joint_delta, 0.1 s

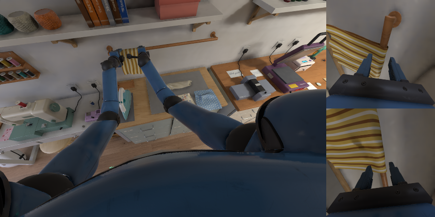R joints -18 45 59 -29 -36 120, 865 -32 1212, 95 0 -31, 31 0 95, 47. L joints -4 41 66 17 -36 -103, 866 117 1211, 92 -25 -30, 31 -1 95, 47. Torso joints 807. Base. Camera 95 -14 1715, 46 -11 -88, -23 -97 0

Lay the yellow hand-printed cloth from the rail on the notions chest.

R504516469497515508500 L501513473506514493500 B500500500
